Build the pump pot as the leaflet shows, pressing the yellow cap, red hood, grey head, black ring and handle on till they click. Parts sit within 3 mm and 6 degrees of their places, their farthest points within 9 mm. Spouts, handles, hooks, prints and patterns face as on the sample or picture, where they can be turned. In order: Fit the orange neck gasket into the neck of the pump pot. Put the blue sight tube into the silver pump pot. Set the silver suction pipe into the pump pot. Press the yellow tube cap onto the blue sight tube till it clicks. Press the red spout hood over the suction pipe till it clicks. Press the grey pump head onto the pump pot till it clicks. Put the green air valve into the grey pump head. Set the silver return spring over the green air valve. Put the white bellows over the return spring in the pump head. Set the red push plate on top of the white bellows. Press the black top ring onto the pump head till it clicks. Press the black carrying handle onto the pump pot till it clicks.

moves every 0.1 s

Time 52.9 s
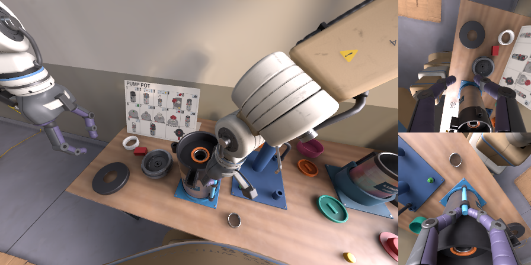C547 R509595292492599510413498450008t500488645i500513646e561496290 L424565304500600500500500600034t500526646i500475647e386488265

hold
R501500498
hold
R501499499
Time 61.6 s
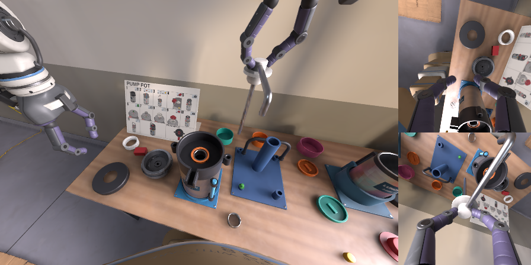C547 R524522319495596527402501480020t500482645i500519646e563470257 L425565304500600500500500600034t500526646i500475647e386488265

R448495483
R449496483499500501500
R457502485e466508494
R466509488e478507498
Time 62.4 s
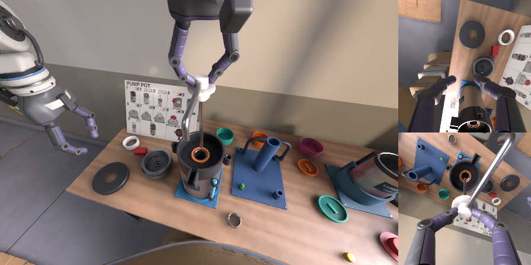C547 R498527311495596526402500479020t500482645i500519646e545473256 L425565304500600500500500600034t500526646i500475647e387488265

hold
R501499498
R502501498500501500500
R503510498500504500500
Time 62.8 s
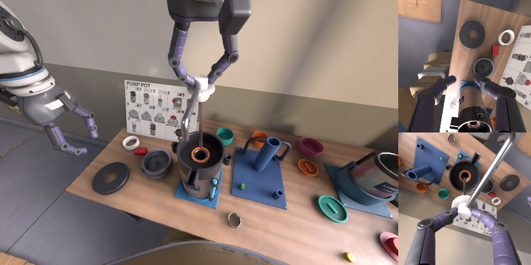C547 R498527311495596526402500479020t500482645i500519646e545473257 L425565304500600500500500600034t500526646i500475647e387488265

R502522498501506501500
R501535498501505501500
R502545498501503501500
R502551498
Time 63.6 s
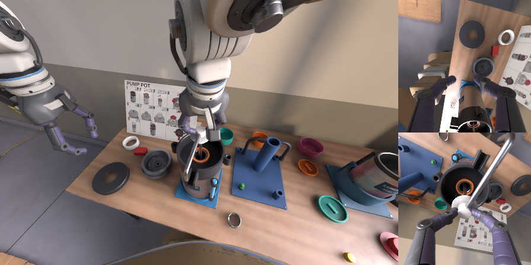C547 R498561310496596528401500486020t500482645i500519646e553484277 L425565304500600500500500600034t500526646i500475647e386488265

R502541498
R501531498
R501521499
R501509499
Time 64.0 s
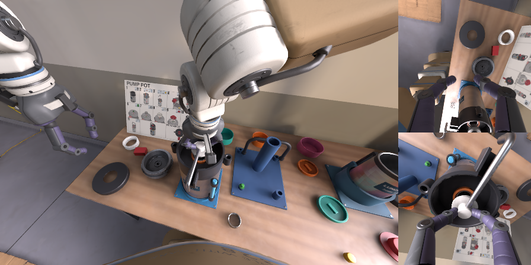C547 R498579310496596527401499486020t500482645i500519646e551491284 L425565304500600500500500600034t500526646i500475647e387488265

hold
hold
hold
hold
R501498499500501500500
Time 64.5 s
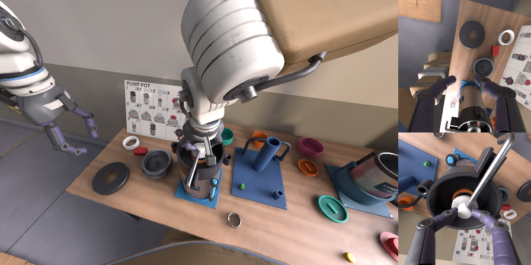C547 R498579310496596527401499486020t500482645i500519646e551491284 L425565304500600500500500600034t500526646i500475647e387488265

R502498499
hold
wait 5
R502500499
R502502499502500501500
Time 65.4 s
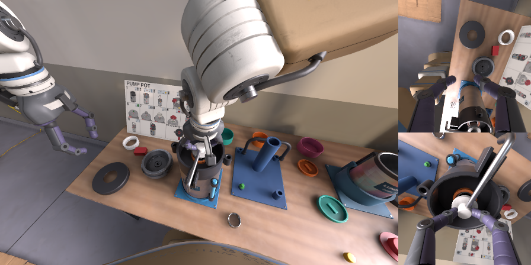C547 R498579311496596527401500487020t500482645i500519646e551491284 L425565304500600500500500600034t500526646i500475647e387488265

R501504498
R501504498
R501504498
R501504499
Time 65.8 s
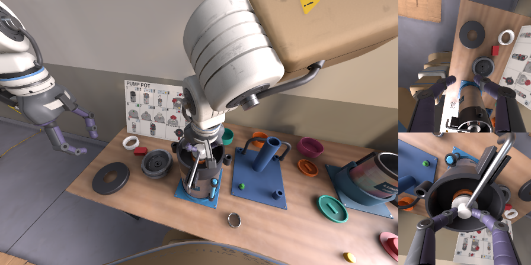C547 R498581310495596529401499487020t500482645i500519646e551492285 L425565304500600500500500600034t500526646i500475647e387488265

R501504499
R501504499
R501504499
R501504499
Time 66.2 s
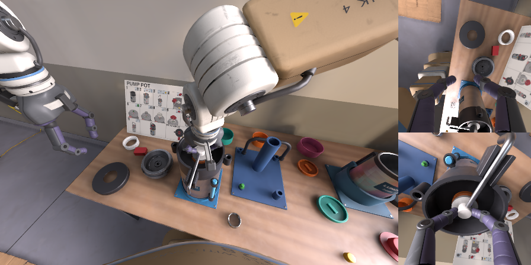C547 R498584311495596529401499487020t500482645i500519646e550493286 L425565304500600500500500600034t500526646i500475647e387488265

R501503498
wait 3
R501499499t500515494i500477491
Rt500501500i500499500
Rt500498500i500502500
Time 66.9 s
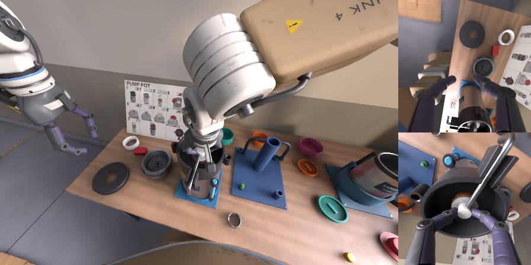C547 R498585310495596529401499487022t500481645i500519646e550494286 L425565304500600500500500600034t500526646i500475647e387488265

Rt500496500i500504500
Rt500496500i500504500
Rt500497500
hold
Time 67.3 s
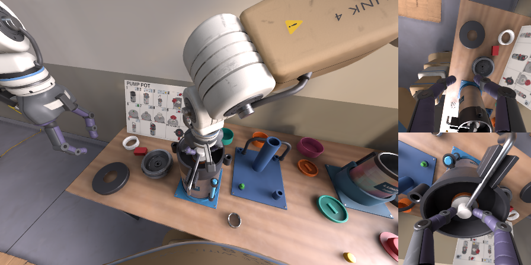C547 R498585310495596529401499487031t500476645i500524646e550494286 L425565304500600500500500600034t500526646i500475647e387488265

Rt500498500i500502500
hold
Rt500498501
Ri500501500
R501498499
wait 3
R502488499t500488500i500512500
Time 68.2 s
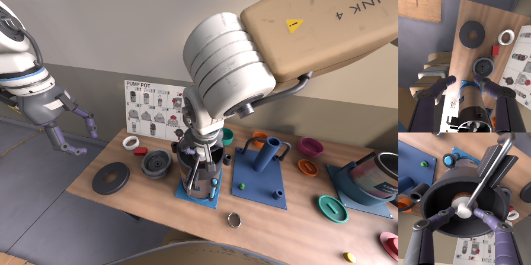C547 R498585311495596529401499487036t500473646i500526647e550494286 L425565304500600500500500600034t500526646i500475647e387488265

R503476499t500486500i500514500
R509468502500495500500e515482489
R518466506499490499500
R533469511498486499500
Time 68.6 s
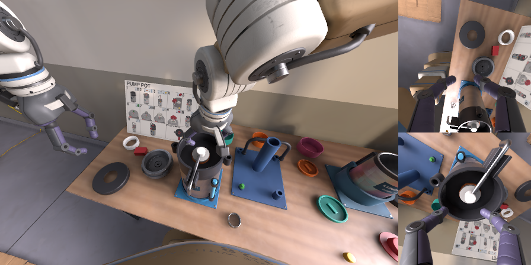C547 R503572313493596528403499478062t500460646i500539647e557488282 L425566304500600500500500600034t500526646i500475647e387488265

R544476514498485499500
R552488511498486499500
R556499505498486499500
R557509499498486499500e554508494
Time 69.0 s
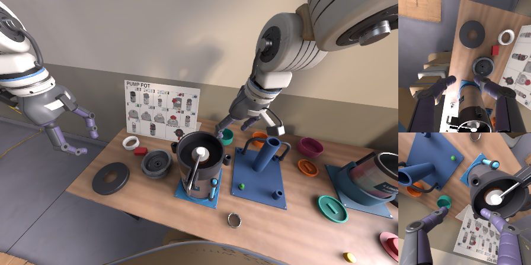C547 R524569316488597523409499458063t500460646i500539646e579487281 L425565304500600500500500600034t500526646i500475647e386488265

R555514496499487499500e550510492
R554518494499488499500e548514491
R552520492498488498500
R552522491498488498500
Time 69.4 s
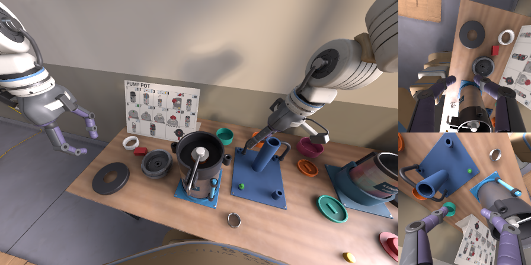C547 R546577314486597519418499442063t500460646i500539646e600492277 L424566304500600500500500600034t500526646i500475647e386488265

R551522490499488498500
R550523490499489498500
R550524489499489498500
R550524489499489498500e536533481
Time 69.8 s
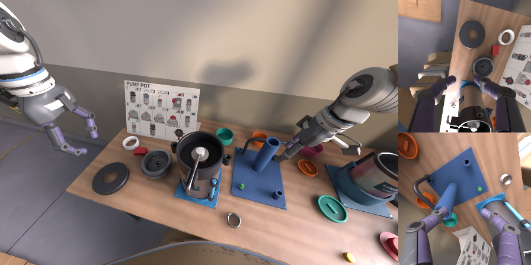C547 R566587311484598515429499430063t500460646i500539646e617503270 L424565304500600500500500600034t500526646i500475647e386488265

R550525488499490498500e534534478
R550526487499490498500e529531475
R548525486499490498500
R548525484499490498500
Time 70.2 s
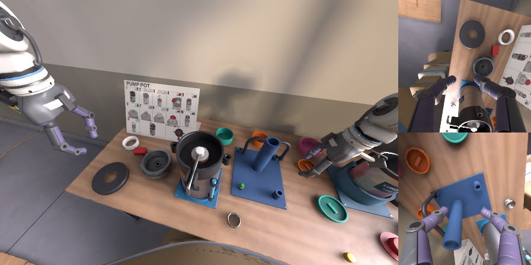C547 R584597306484598512438499421063t500460646i500539646e631516259 L424565304500600500500500600034t500526646i500475647e386488265

R545524483500490498500
R545525480500491498500
R543525477500491498500
R540525473500491498500
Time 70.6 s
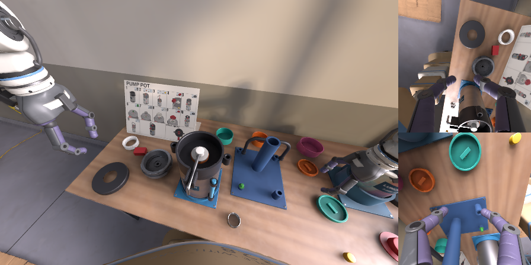C547 R605609297483598509451499413063t500460646i500539646e638530246 L424565304500600500500500600034t500526646i500475647e386488265

R538524469500491498500
R532523463499492498500e504530463
R526522458499492498500e501521459
R517518451500493497500e498509454
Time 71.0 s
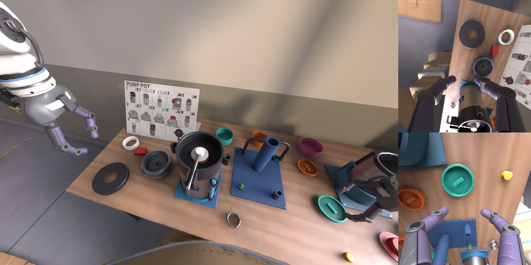C547 R618620281484598506461499408063t500460646i500539646e639543229 L424565304500600500500500600034t500526646i500475647e385488265

R507515447500493497500e495501452
R500513445500493498500e492495452
R497513446499493499500e490489456
R497514450499494499500e488484461
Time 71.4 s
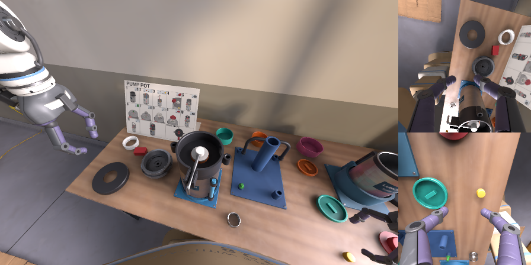C547 R618626260486599504471500404063t500460646i500540646e636542209 L424565304500600500500500600034t500526646i500475647e386488265

R497514458500495499500e488483470
R498514473e492491483
R499513485500499500500e497496493
R499508494e500499499
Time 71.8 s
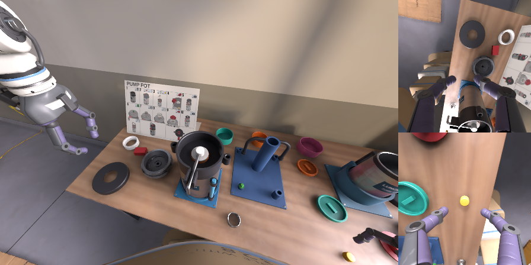C547 R618632250486599504474500403063t500460646i500540646e633538201 L424565304500600500500500600034t500526646i500475647e386488266

R499502497e500500499
hold
hold
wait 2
R498498500
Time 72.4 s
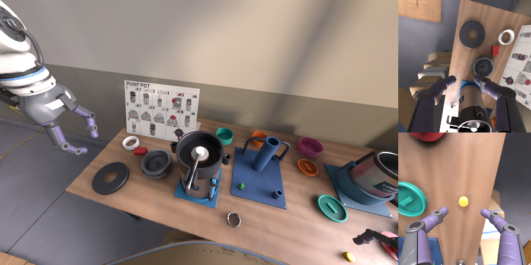C547 R618632250486599504474500403063t500460646i500540646e633538200 L424565304500600500500500600034t500526646i500475647e386488265

R497498500
hold
hold
R499499499
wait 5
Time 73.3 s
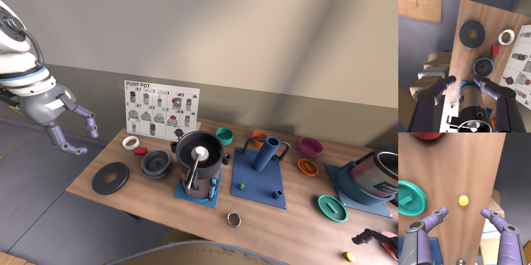C547 R618632250486599504474500403063t500460646i500540646e633538201 L424565304500600500500500600034t500526646i500475647e386488265

R500506500500499499500t500511500i500489500
R500514501t500512500i500488500
R500519501t500512500i500488500
R499521501t500513500i500488500
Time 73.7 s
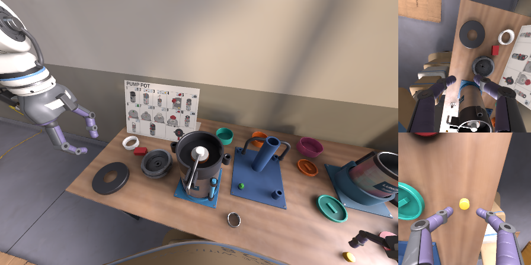C547 R618637250487599503475500403042t500471646i500529647e635539203 L424565304500600500500500600034t500526646i500475647e386488265

R499517500t500513500i500488500
R500511499t500503500i500498500
R500505498t500505498i500492498
Rt500508497i500488496
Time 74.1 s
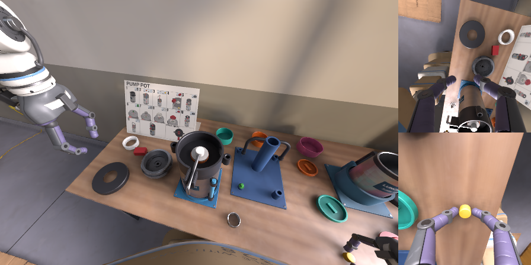C547 R618643250487599503475500403024t500480646i500521646e636540206 L424565304500600500500500600034t500526646i500475647e386488265

Rt500511497i500485496
hold
Ri500488496
hold
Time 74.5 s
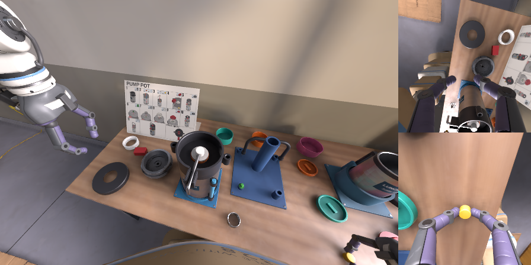C547 R618643250487599504475500403018t500483646i500518646e636540206 L424565304500600500500500600034t500526646i500475647e386488265

hold
R499487500e499499494
R498475502e498499492
R495468515
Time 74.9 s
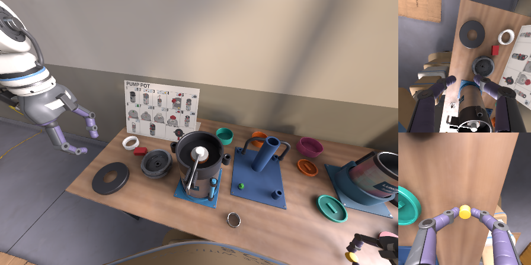C547 R618640250487599504475500403018t500483646i500518646e635540204 L424565304500600500500500600034t500526646i500475647e386488265

R491468530
R487471543499501500500
R485474550
R484476551500502500500
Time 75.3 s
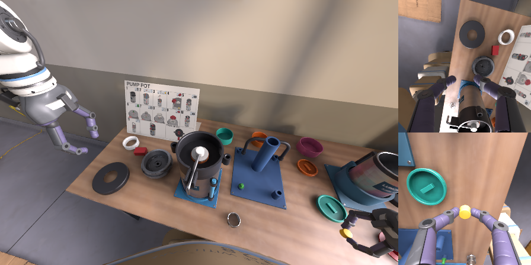C547 R613627267487599503474500404018t500483646i500518646e639539218 L424566304500600500500500600034t500526646i500475647e386488266

R482476549500503500500
R478474546500503500500
R474471543500503500500
R469469538501504500500
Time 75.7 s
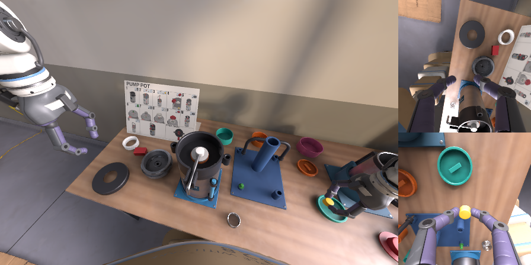C547 R605617286487599504470499405018t500483646i500518646e639538239 L424565304500600500500500600034t500526646i500475647e386488265

R465466533501505500500e490484547 Le502500501
R462464528500505500500e488475545
R461462523500505500500e482467542
R459463519500506500500e480464537
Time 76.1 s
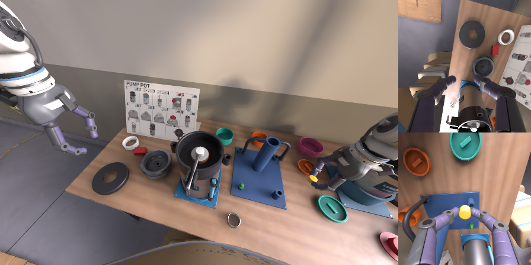C547 R590603299488599505463500407018t500483646i500518646e634529258 L424565304500600500500500600034t500526646i500475647e386488265

R458462515500507501500e476459531
R456462513500508501500e472455527
R455462511500508501500e467451522
R455463508500509500500e465455518
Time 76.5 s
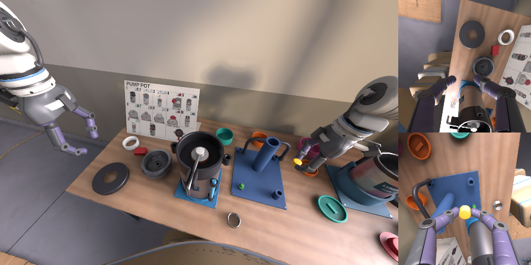C547 R572588305488599506453500412018t500483646i500518646e623511269 L424566304500600500500500600034t500526646i500475647e386488265

R455463506500509500500e464464516
R453464505500510501500e463470516
R451467503500510501500e462474515
R449471500500511501500e460477514
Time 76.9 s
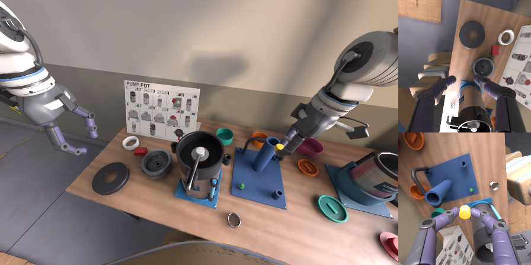C547 R555575307490599508443501418018t500483646i500518646e607496275 L424565304500600500500500600034t500526646i500475647e386488265

R448476496500511501500e458480513
R448487489500512501500e458485513
R448498482500512501500
R456515474500512501500
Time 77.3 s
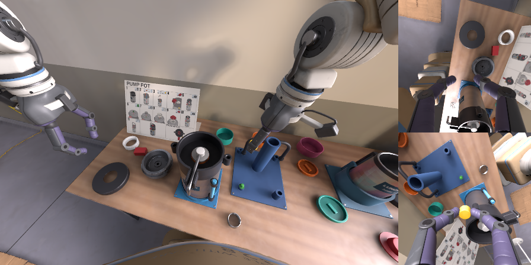C547 R531568303491599510429501430018t500483646i500518646e589489280 L424565304500600500500500600034t500526646i500475647e386488265

R463528468500512501500
R470535467500512501500
R473538469500512501500
R475536477500511501500
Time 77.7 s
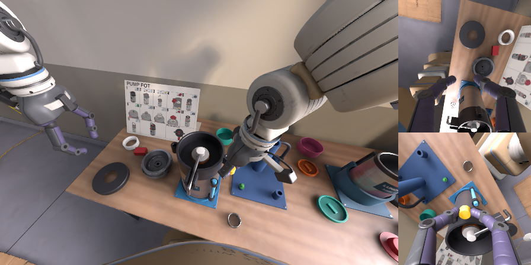C547 R517581291493599511418501443018t500483646i500518646e573493288 L424565304500600500500500600034t500526646i500475647e386488265

R477531487500508501500e464515512
R483520500500505501500e477512507
R490510508e490509505
R497503507e498505503
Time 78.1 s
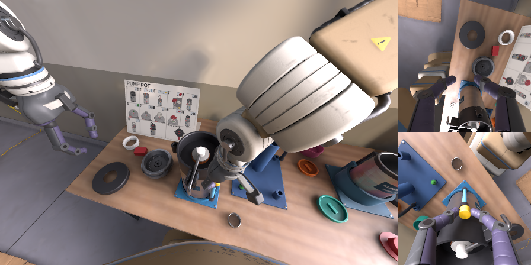C547 R510591290494599512413501450018t500483646i500518646e562497291 L425565304500600500500500600034t500526646i500475647e387488265

R500500503
hold
hold
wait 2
R502499499
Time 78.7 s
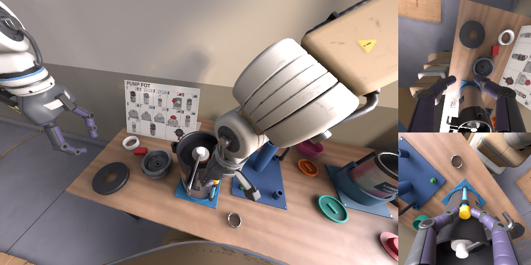C547 R509591291493599512413500450018t500483646i500518646e562498291 L425565304500600500500500600034t500526646i500475647e387488265

R502499498
R502499498
hold
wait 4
R501500500
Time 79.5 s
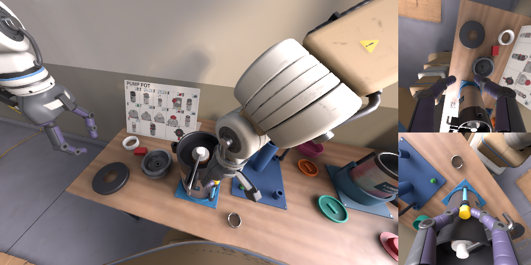C547 R510591290493599512413500450018t500483646i500518646e562498291 L425565304500600500500500600034t500526646i500475647e387488265

R500501501
R500503501
R500504501
R501504500
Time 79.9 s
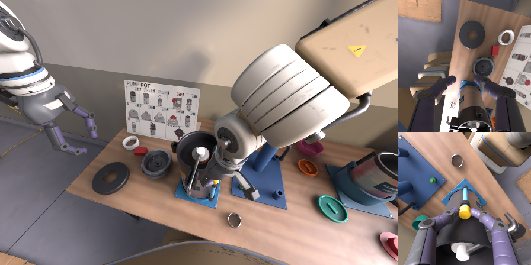C547 R509593291493599512413500450018t500483646i500518646e561499292 L425565304500600500500500600034t500526646i500475647e387488265

R501504499
R501504498
hold
hold
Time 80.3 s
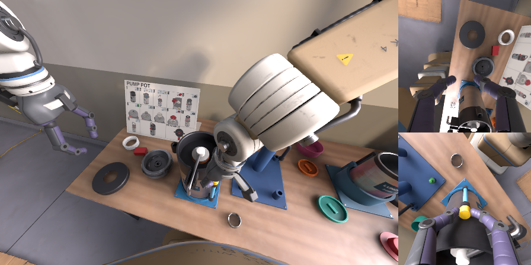C547 R509594291493599512413500450018t500483646i500518646e561500293 L425565304500600500500500600034t500526646i500475647e386488265

hold
Rt500515493i500478491
Rt500525487i500465481
R501500499t500529484i500460476
R501504499
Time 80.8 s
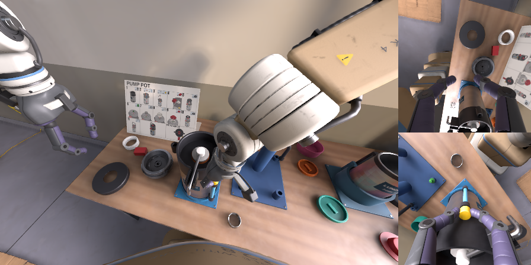C547 R509595291493599512413500450013t500486645i500516645e561500293 L425565304500600500500500600034t500526646i500475647e387488265

R501506499i500461476
R501507500t500517492i500474485
R500507501i500476486
R499508502t500516492i500475485
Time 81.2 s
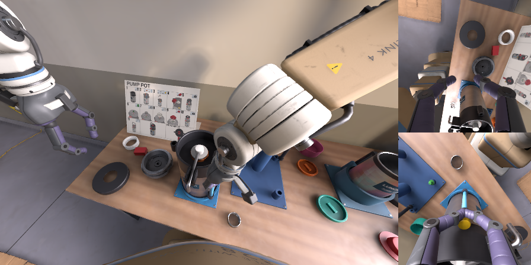C547 R510597291494599512414500450000t500496640i500504641e560502294 L424565304500600500500500600034t500526646i500475647e386488266

R498509503t500493504i500503503
R498511503t500502500i500490497
R498511503t500509496i500480490
hold
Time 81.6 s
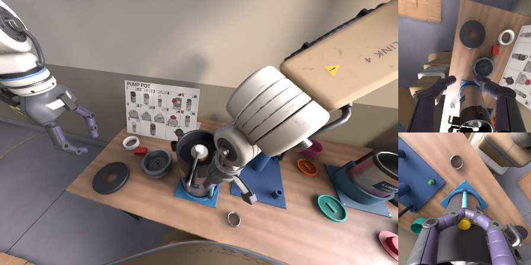C547 R510597291493599512413501450000t500496640i500504641e560502295 L424565305500600500500500600034t500526646i500475647e386488266

R498509504t500511496i500479489
R498504503t500512495i500478488
R498501503i500477487
R498498503
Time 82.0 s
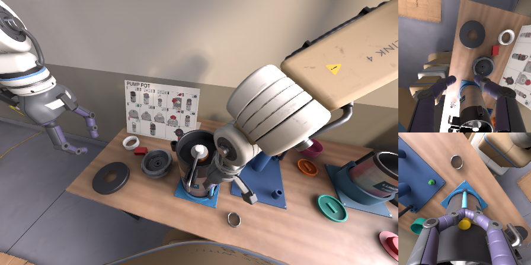C547 R510597291494599512414501450000t500496640i500504641e560502294 L424565305500600500500500600034t500526646i500475647e386488266

R498497503t500511495i500478488
Rt500490505i500508505
Rt500498502i500498500
Rt500491504i500508504
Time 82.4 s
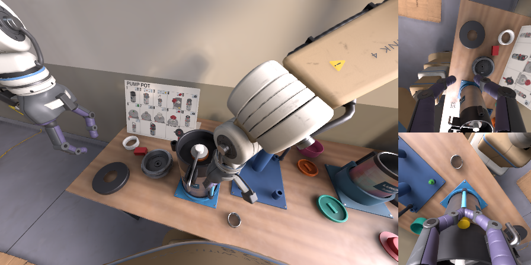C547 R510596291494599512414500450000t500494642i500504643e560501294 L424565304500600500500500600034t500526646i500475647e386488265

Rt500498502i500499501
R501499499500500500500t500502500i500493497
Rt500506498i500488495
Rt500506498
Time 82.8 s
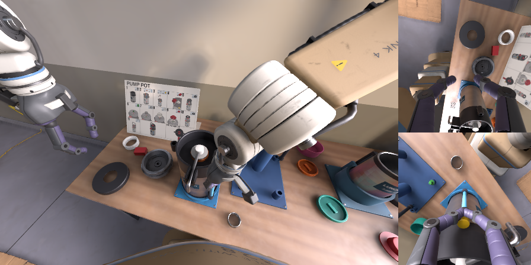C547 R510596290494599511414500450000t500494643i500502643e560501294 L424565304500600500500500600034t500526646i500475647e387488265

Rt500506498i500492496
hold
R501499499
Rt500505497
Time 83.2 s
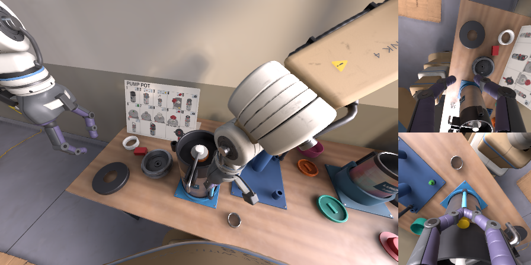C547 R510596290494599511414500450000t500494643i500502643e560501294 L424565304500600500500500600034t500526646i500475647e386488265

Ri500493496
Rt500504497i500494496
R501499499t500503497
Ri500495496
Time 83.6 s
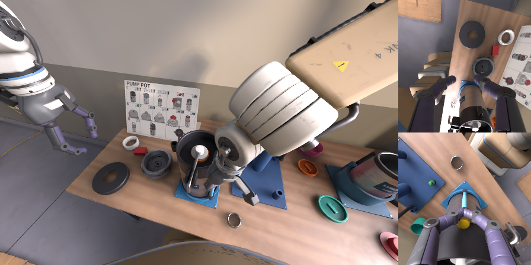C547 R510596290494599511413500450000t500494643i500502642e560501293 L425565304500600500500500600034t500526646i500475647e386488265

Rt500502498i500496497
Rt500502498i500497497
Rt500501498i500498498
Rt500497499i500503500
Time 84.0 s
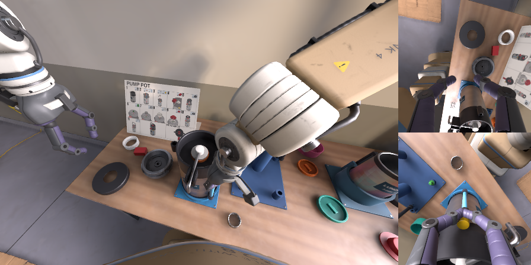C547 R510596290494599511414500450000t500493641i500501640e561501293 L425565304500600500500500600034t500526646i500475647e386488265

Rt500487502i500515504
Rt500478504i500527507
Rt500481504i500525506
Rt500490502i500516503
